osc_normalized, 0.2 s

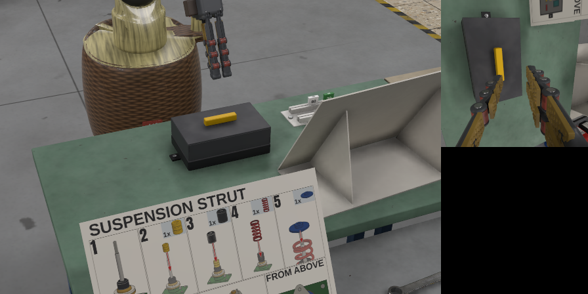R 564 114 1029, 41 8 -91, 90 12 42, 36. Camera 1929 -206 1745, -81 19 -55, 23 97 0

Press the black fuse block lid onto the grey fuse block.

[-0.007, -0.001, 0.001, 0.014, -0.054, 0.000, 0.45]
